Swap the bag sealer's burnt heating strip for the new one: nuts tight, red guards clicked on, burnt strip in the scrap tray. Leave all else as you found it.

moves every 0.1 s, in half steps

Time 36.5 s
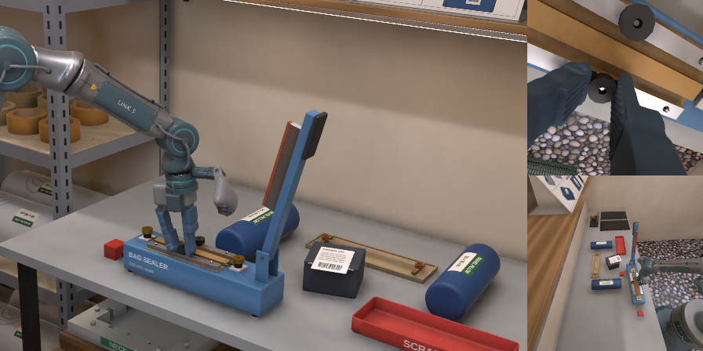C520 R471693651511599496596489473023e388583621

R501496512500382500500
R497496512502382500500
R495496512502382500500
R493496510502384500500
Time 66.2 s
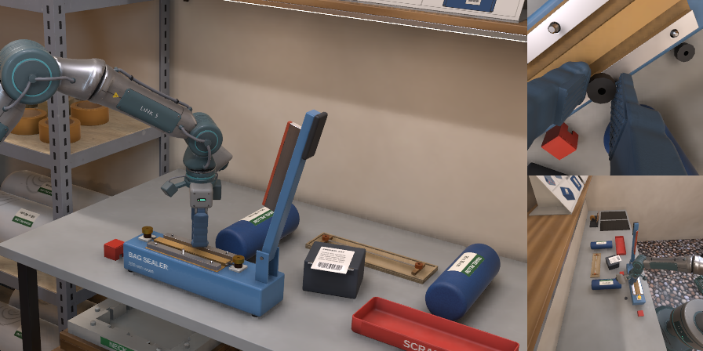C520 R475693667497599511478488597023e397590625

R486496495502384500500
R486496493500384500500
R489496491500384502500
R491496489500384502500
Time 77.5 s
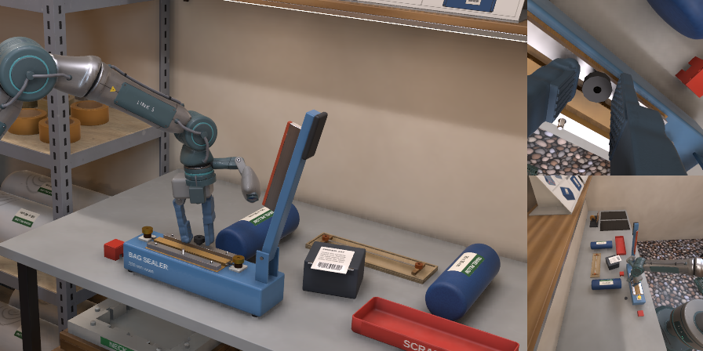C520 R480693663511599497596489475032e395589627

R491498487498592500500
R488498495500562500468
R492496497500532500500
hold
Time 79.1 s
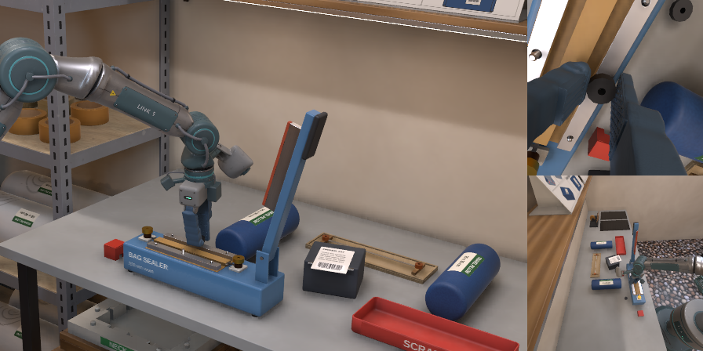C520 R477693667502599511524489596023e396589625

R486496501502380500500
R486496499502380500500
R486496495502380500500
R488496493502380500500
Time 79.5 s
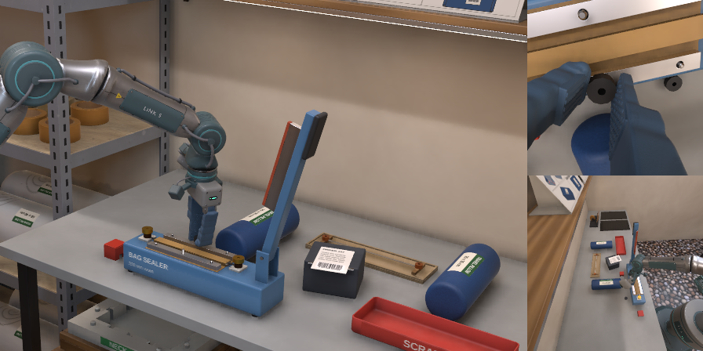C520 R474693667492599509442488580023e398590626

R491496491502382500500
R491496489500382500500
R493496487500380500500
R495494486500380502500
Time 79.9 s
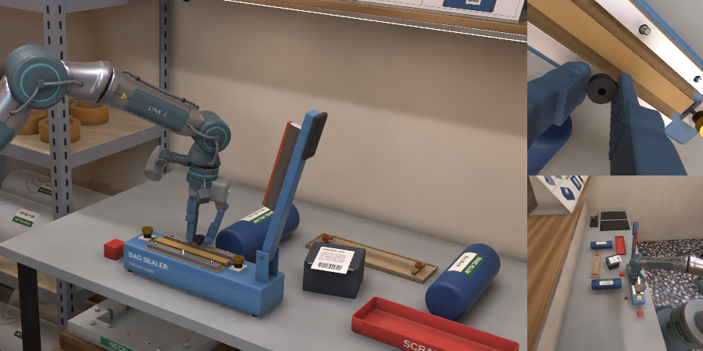C520 R473693665487599501401487507023e400592627

R499494486500380502500
R501496486498382500500
R505496488500382498500
R505494490500388500500
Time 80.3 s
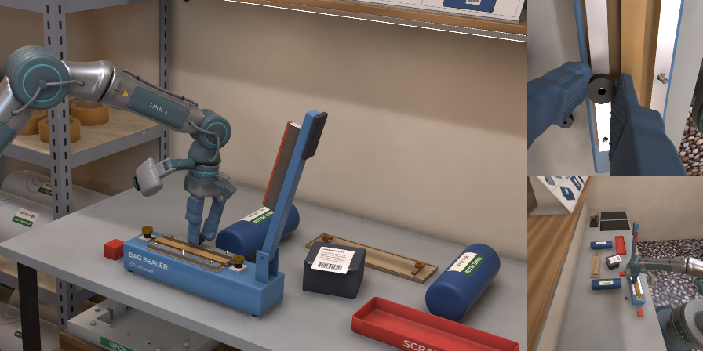C520 R474692662490599492431488429023e400593629

R502494494498428500500
R500496496
hold
hold
hold
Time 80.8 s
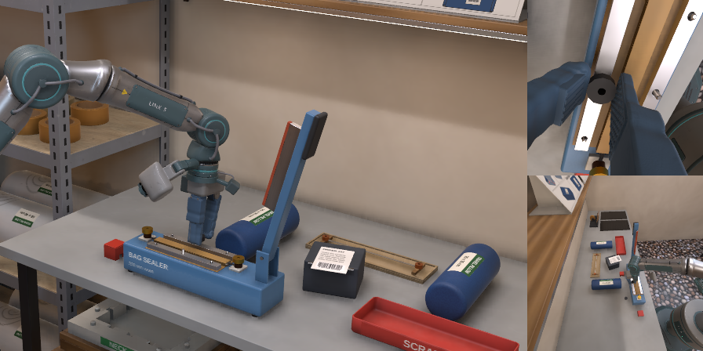C520 R474692662492599489447487416023e400593629

R498486500
R496474502502502500500
R493466520502520498500
R491468541502542496500
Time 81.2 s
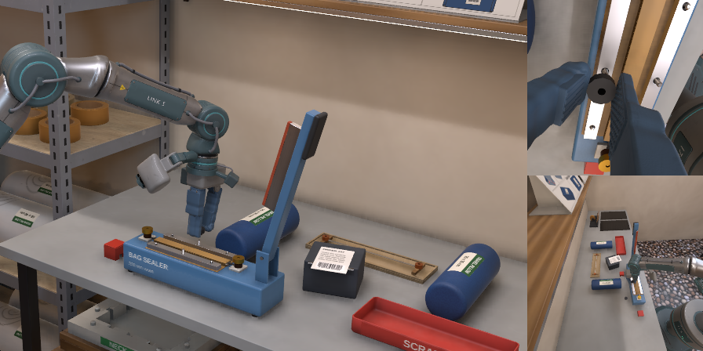C520 R474687664492599491439488422023e399592629

R487480573502562496500
R483496595502574496500
R480512605502582498500
R480524605504586498500
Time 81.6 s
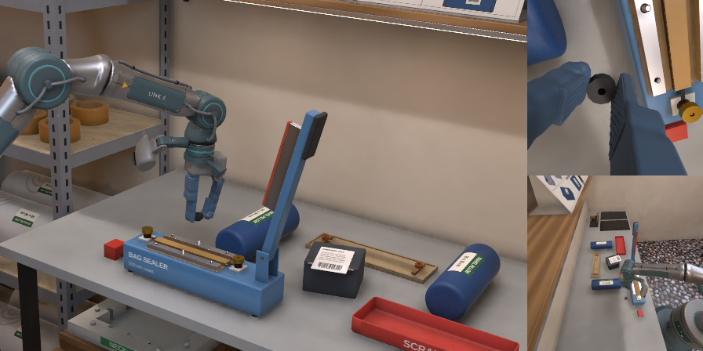C520 R470688684491599495407490466023e399595637

R481542597504588500500
R482560587504588500500
R487576565504584502500
R491582543504576502500
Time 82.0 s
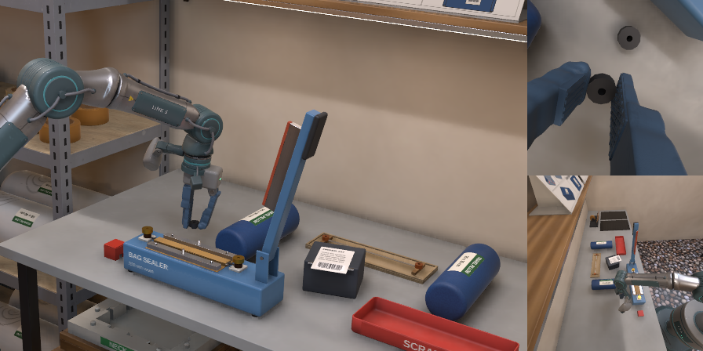C520 R467701700489599502404489527023e402602645

R494574522504562502500
R495558510504548502500
R498536502502526500500
R498522498
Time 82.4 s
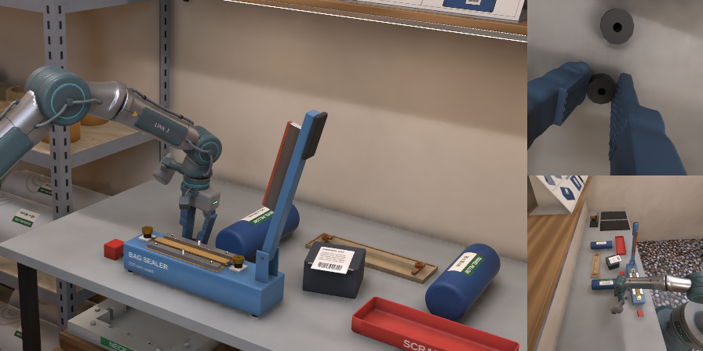C520 R467713703489599506416487553023e405606648

R498510498
hold
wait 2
R498496498500502500510
R498496500500502500503
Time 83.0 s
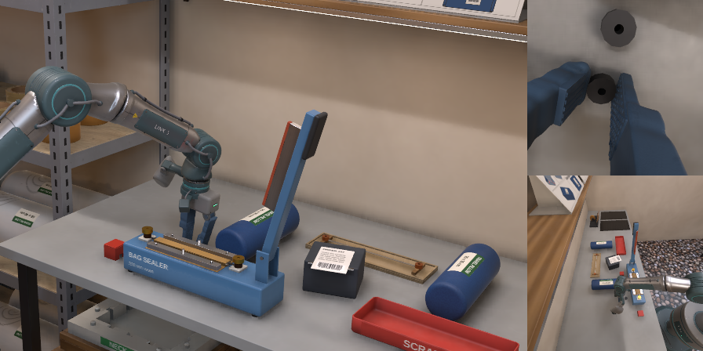C520 R467714703489599506416487553023e405607648

hold
hold
hold
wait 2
R496480500500500500506
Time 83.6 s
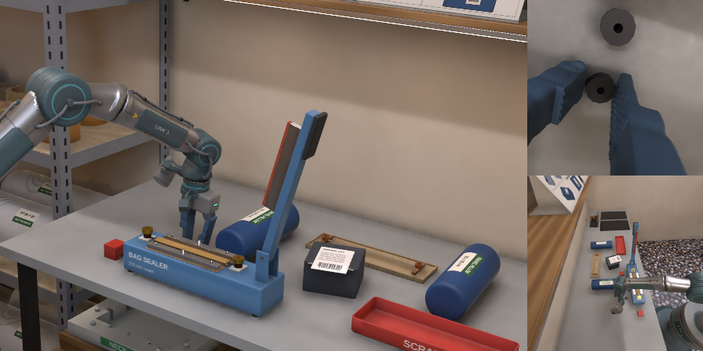C520 R467714703489599506416487553026e405607648

R496462500500502498495
R498446496495518490500
R501440486489538481500
R504430468486558469500
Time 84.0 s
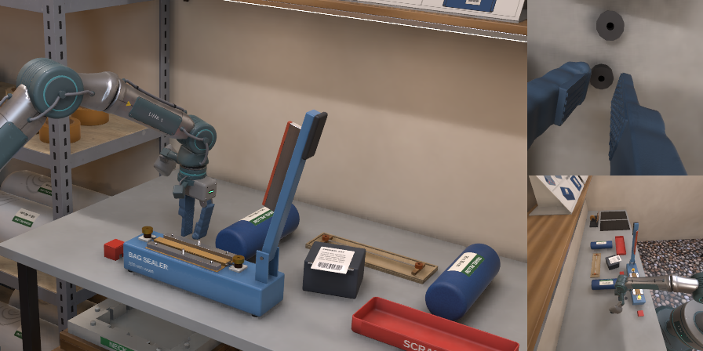C520 R467704702496600503423495564021e400601646

R508424448485570461500
R509428428489574455500
R512442415493576451500
R511458403500574448500
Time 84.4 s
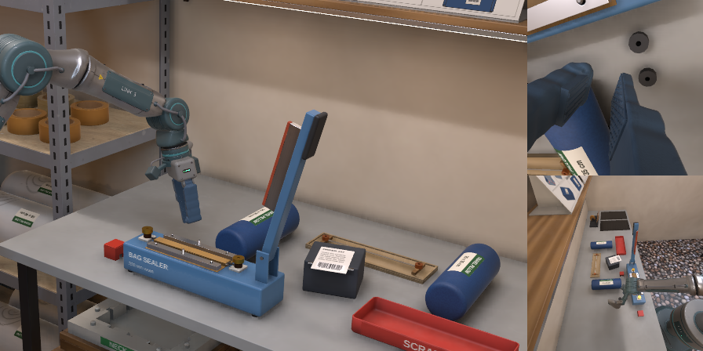C520 R469691688525596490469518593021e387588639

R511468399506572444500
R511476399510568443500
R509482400514562443500
R509488404518556443500
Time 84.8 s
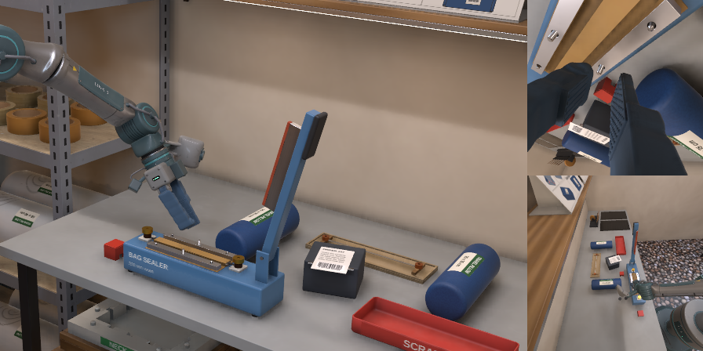C520 R472686668553582477523512597021e377581631

R507492408520552445500
R505498428517540453500
R504504450513528465500
R502504474507514480500
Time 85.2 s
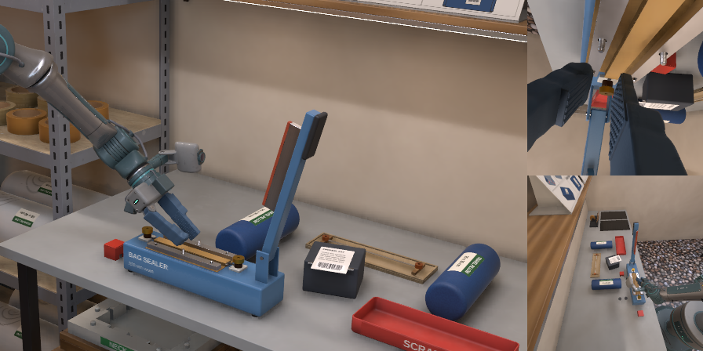C520 R474686653569566470551486585021e375579628

R499502488503506492500
hold
hold
hold
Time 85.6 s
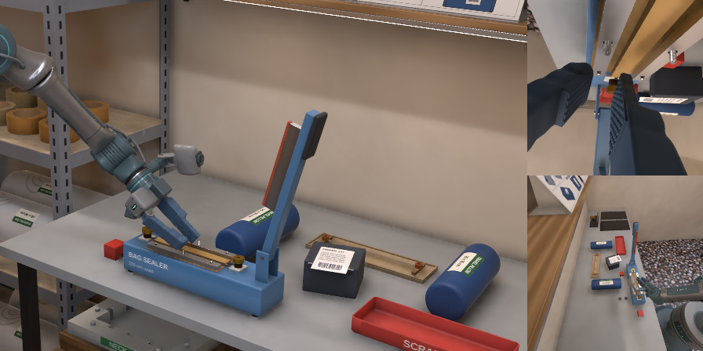C520 R474686651570564469552484584021e375579628

hold
hold
R498498498
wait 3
R494514496
R492528493
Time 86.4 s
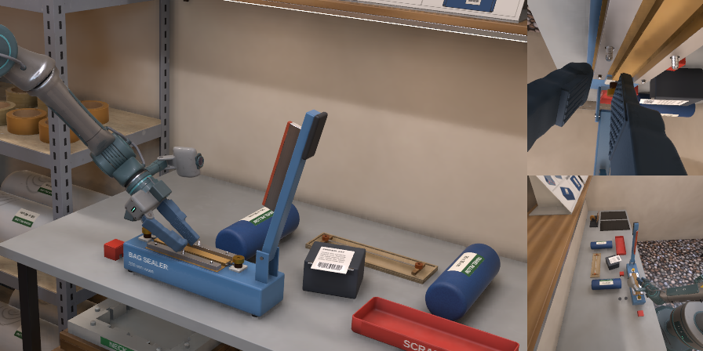C520 R474689651570564469552484584021e376580628

R492534493
R494526496
R496514498
R498504498500500500479
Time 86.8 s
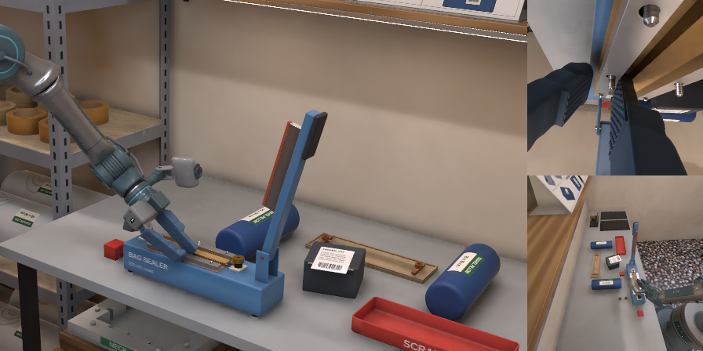C520 R473693650570564469552484584021e378581631

hold
hold
hold
hold
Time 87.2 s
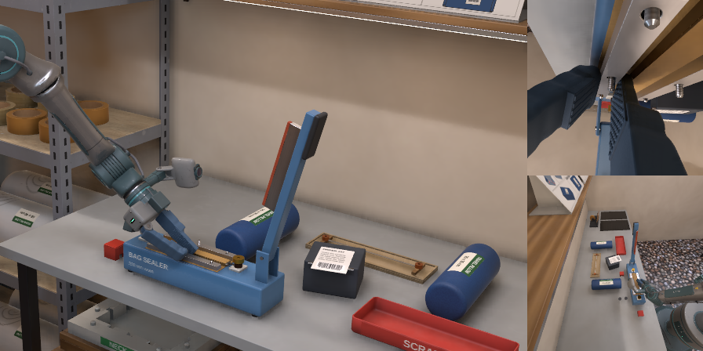C520 R473694650570564469552484584015e378581631

hold
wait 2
R498484498
R498472498
R496464498
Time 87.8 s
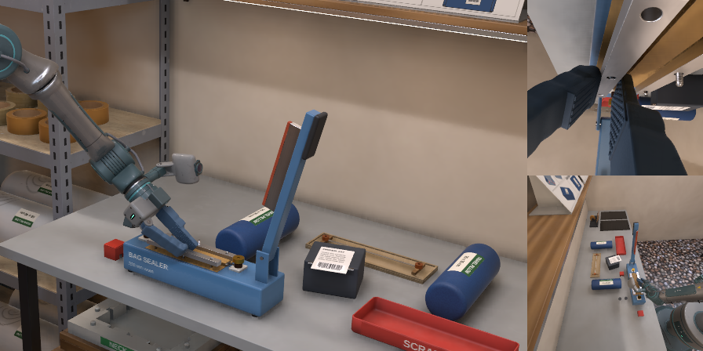C520 R473690650570564469552484584014e377580629

R496466502
R488466521
R479468547
R468478576
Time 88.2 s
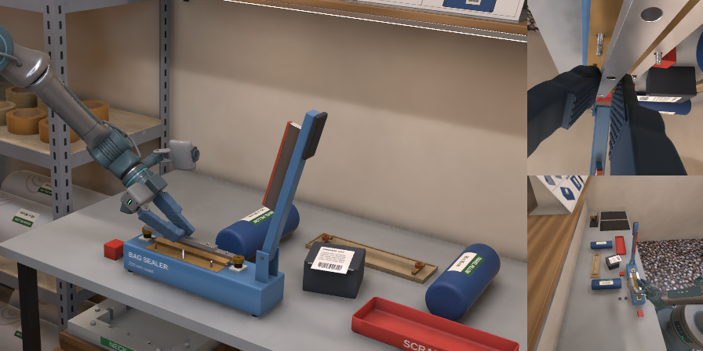C520 R470684657570564468552484584014e373579629

R461488595
R456498605
R454502607
R454506607
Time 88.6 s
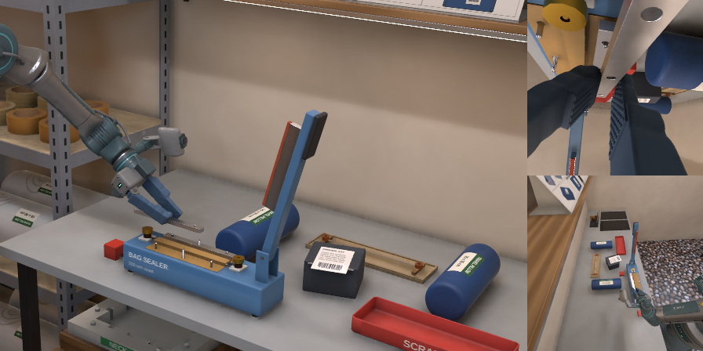C520 R461684679570563468553484584014e372582639

R456510607
R456518607
R456526605
R459536601502498498500
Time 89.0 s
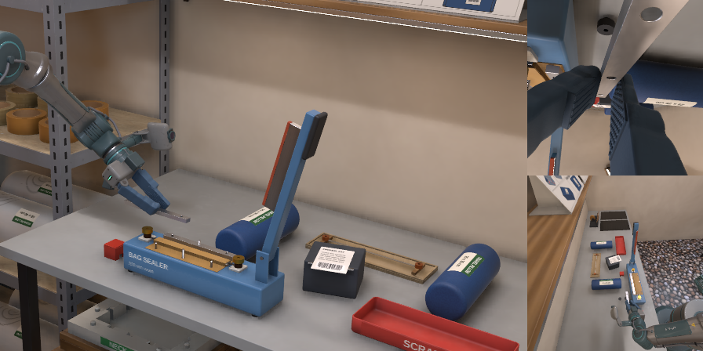C520 R452689701570563468553484584014e371589653

R461548593
R466564578
R474574560
R485570535
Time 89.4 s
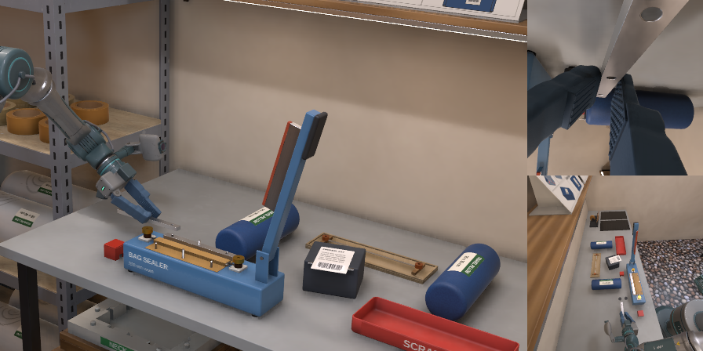C520 R446703717571563468552483584014e371600668

R493558516
R498538504
R498524500502500500500
hold
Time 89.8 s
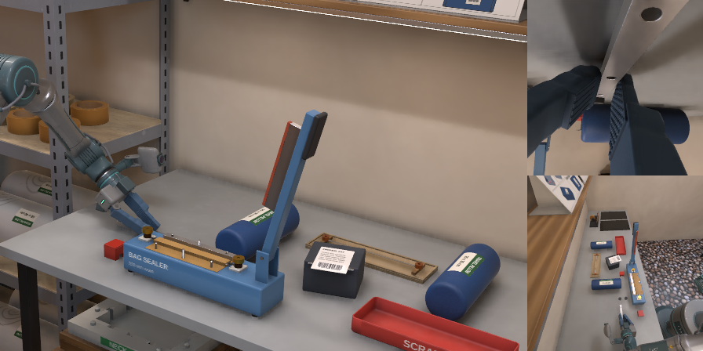C520 R445711718571563469552483584014e372606673

R498502498
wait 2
R500498498500500500510
R500498498500500500503
hold
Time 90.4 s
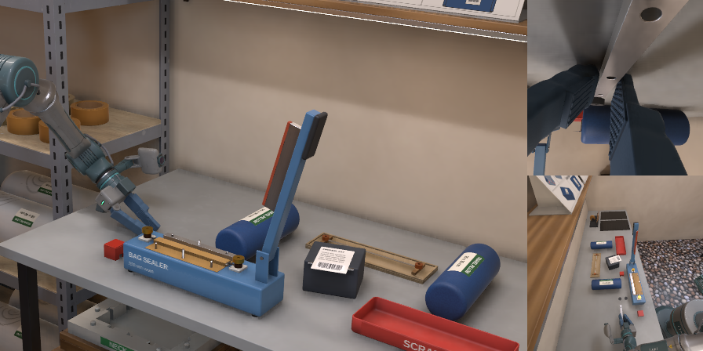C520 R446711718571563469552483584021e372606673

R498498496
hold
hold
hold
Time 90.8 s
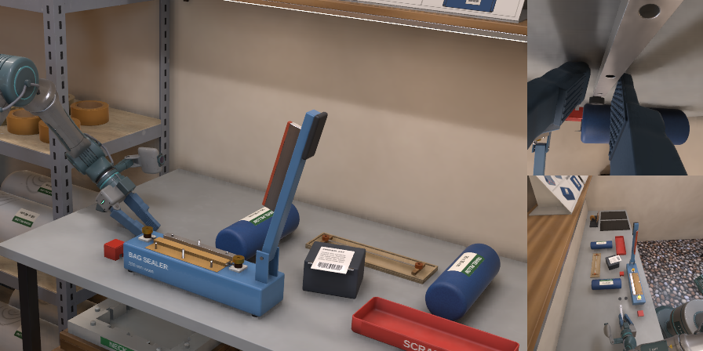C520 R446711718571563469552483584023e372606673

hold
R498498498
hold
hold
R500484500500500500503
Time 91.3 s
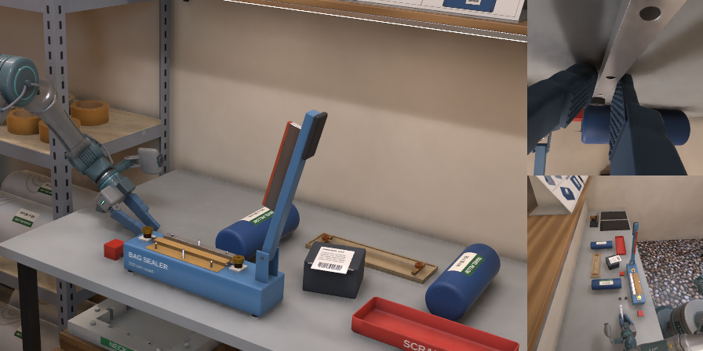C520 R445711718571563469552483584018e372606673

R502470500498498502504
R502456498481486509500
R503450492463470517500
R510440479444454526500
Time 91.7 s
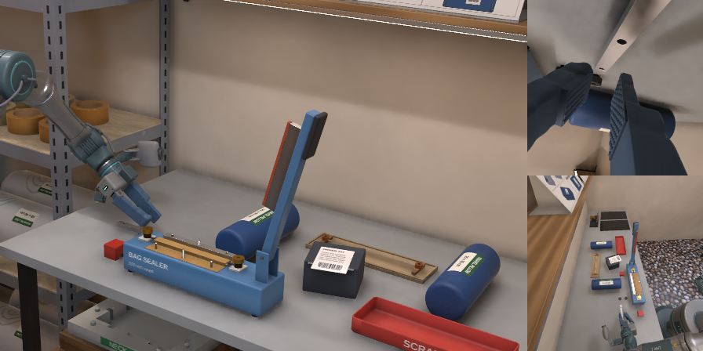C520 R446703717570563468539503592022e371603670

R519434463431446533500
R526440450425440539500
R530450440423438541500
R535460432423438543500
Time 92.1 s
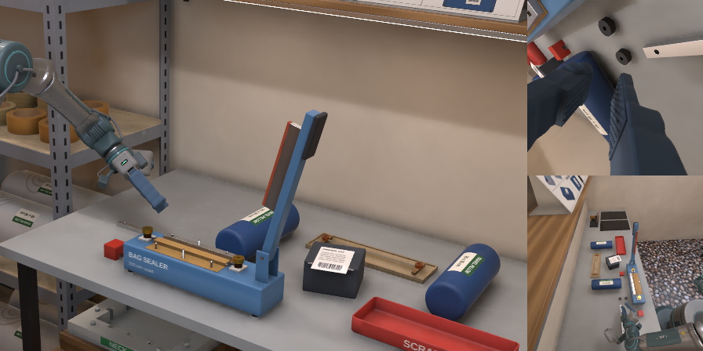C520 R452691706568564464490557581022e372596662

R537468429425438543500
R537476427425438545500
R538480425425440545500
R538484425426440547500
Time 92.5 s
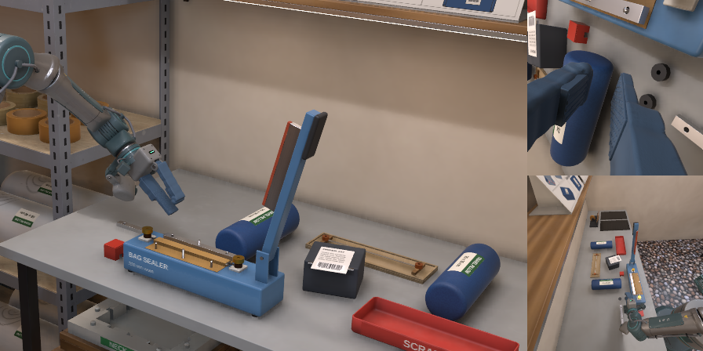C520 R461687691565564459441577526022e375591653

R540486425428438549500
R540490425428438549500
R538492425428438549500
R538496425428438551500
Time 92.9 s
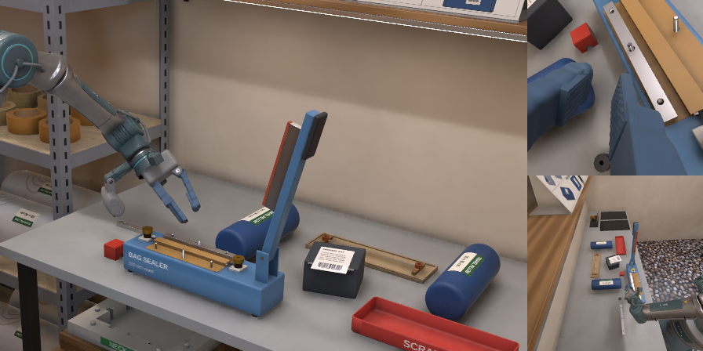C520 R469686676562564455421546459022e379588646

R538496425430440551500
R535496428436444550500
R531498436445450544500
R522502451457460535500
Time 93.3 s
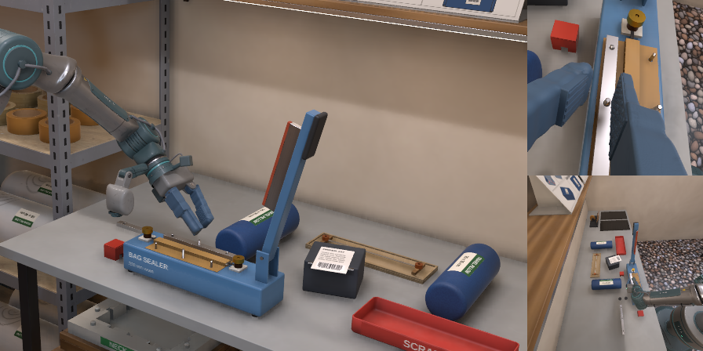C520 R477686662558565451440494421022e383588641

R512506469468472524500
R505502484483486511500
hold
R498496498500500500500
hold
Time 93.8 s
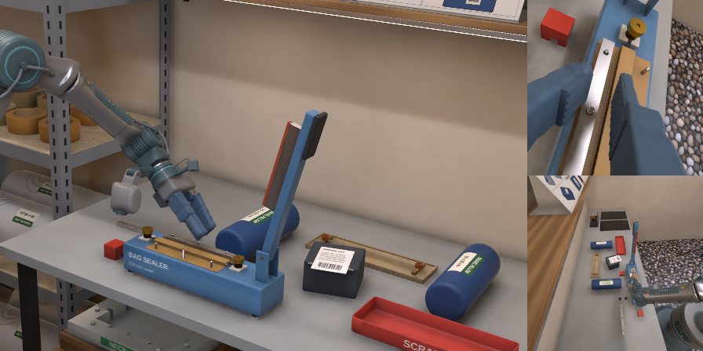C520 R479687659558564450448481417022e385588640

hold
R500512502
R500526504
R500532504
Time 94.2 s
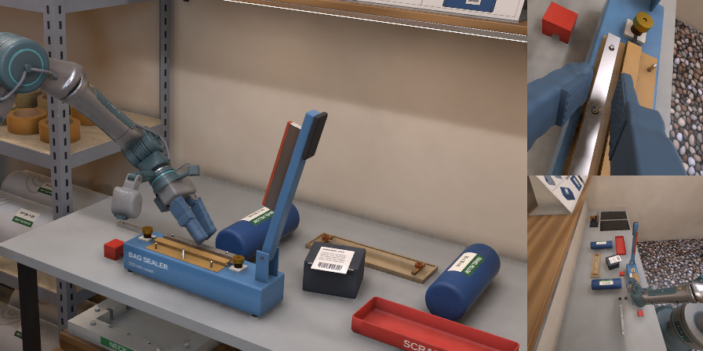C520 R479691659558564449448481417022e386589642

R498526502
R498514500
R498504500500500500478
hold
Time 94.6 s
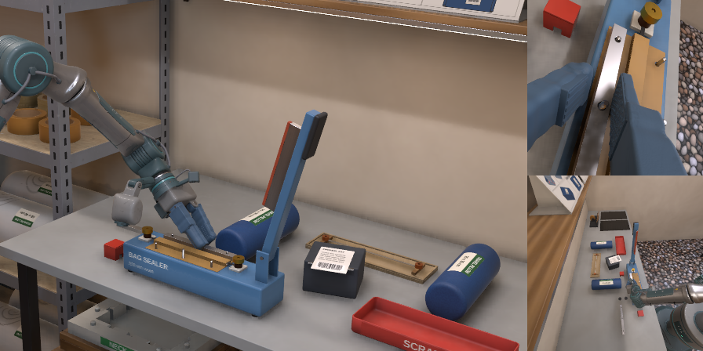C520 R479694660558564449448481417022e388591643

hold
hold
hold
hold
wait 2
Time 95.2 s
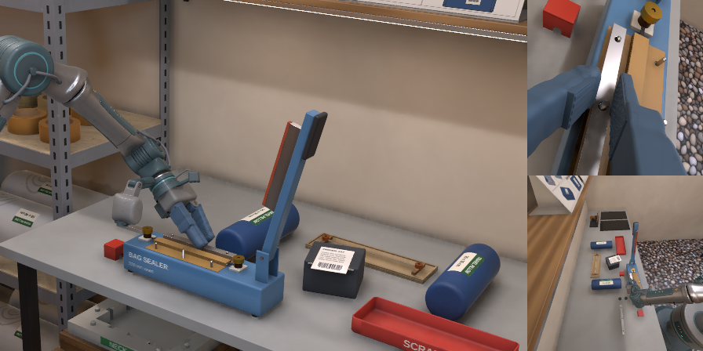C520 R479694660558564449448481417015e388591643

R498484498
R498472498
R498464498
R494468502
